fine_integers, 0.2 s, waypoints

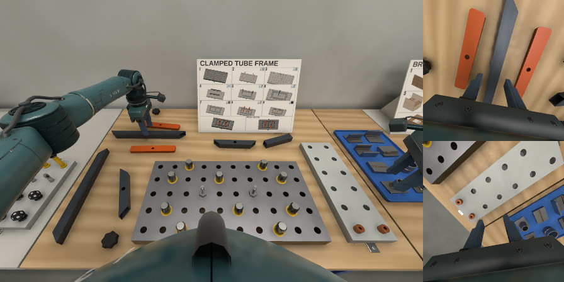R 339 -468 992, 0 1 -100, 93 -37 0, 42. L 639 268 900, 0 0 -100, -100 1 0, 48. Base. Head 0 45. Camera 111 0 1352, 71 0 -71, 0 -100 0
33891,-46830,99218,-25944,-17583,-57,4185,63886,26758,89972,22085,-22332,-67,4779,0,0,0,2,7852

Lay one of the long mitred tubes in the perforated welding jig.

33894,-46822,99224,-25951,-17578,-57,4185,64037,26759,89272,22089,-22326,-67,4779,2,0,0,-15,7852
